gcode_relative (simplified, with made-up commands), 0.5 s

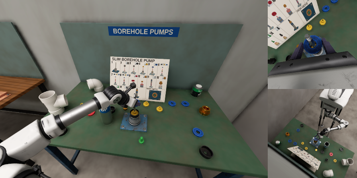R 726 46 209, 60 -38 -70, -54 -84 -1, 63. Base. Head 5 36. Camera 257 8 649, 80 7 -59, 9 -100 0

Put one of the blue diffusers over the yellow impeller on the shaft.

G91 G1 X0.1 Y0.0 Z-59.6 A0.0 B0.0 C0.0 S54.2
